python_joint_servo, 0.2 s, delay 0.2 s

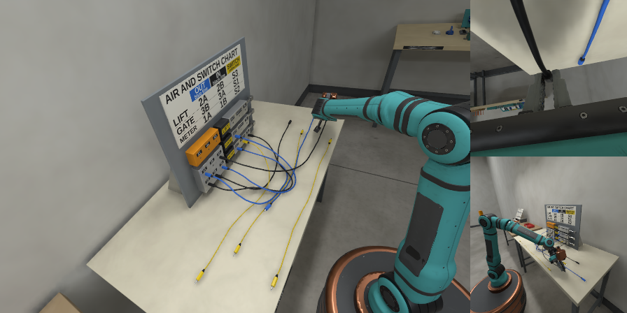R joints 57 7 110 -56 37 80, 383 -696 67, -11 -74 -66, 99 -13 -1, 13. Camera 409 413 756, 34 -68 -65, -93 -34 -13
arm.servo_j([0.992, 0.127, 1.911, -0.982, 0.641, 1.390])
arm.gripper.move(0.013)

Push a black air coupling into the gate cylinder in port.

arm.servo_j([0.926, 0.043, 1.953, -0.663, 0.393, 0.837])
arm.gripper.move(0.000)
